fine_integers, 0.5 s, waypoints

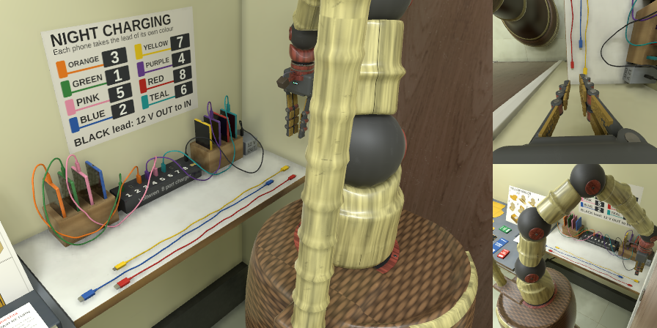R 427 -371 157, 1 0 -100, 100 4 1, 20. Base. Camera -239 533 695, 60 -62 -51, -72 -70 0
42719,-37055,15676,21675,22569,133,1990,0,0,0

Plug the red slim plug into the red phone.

42102,-35568,4804,21270,23147,9,1992,-15,8,-1
